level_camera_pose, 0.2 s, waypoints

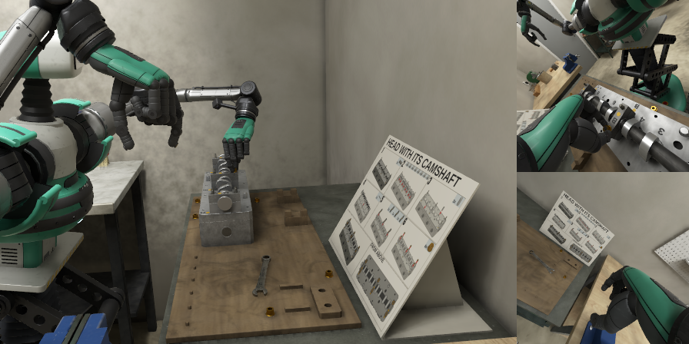R -160 126 682, 0 100 0, 100 0 7, 30, tips 15 16 125, 15 78 126, 6 44 74, -10 40 66, -22 39 59. L -83 332 1313, -2 100 -5, 36 5 93, 1, tips 16 -35 124, 16 -58 125, 7 -45 63, -10 -42 56, -22 -42 51. Base. Camera 1341, -1 26 97, 100 5 0
R460531420500600500600500507030t500500500i500500500m500500500r500500500l500500500 L479583578498600495536505593001t500500500i500500500m500500500r500500500l500500500 B500500500

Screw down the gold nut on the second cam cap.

L479583578499600495511505599001t500498500i501502499
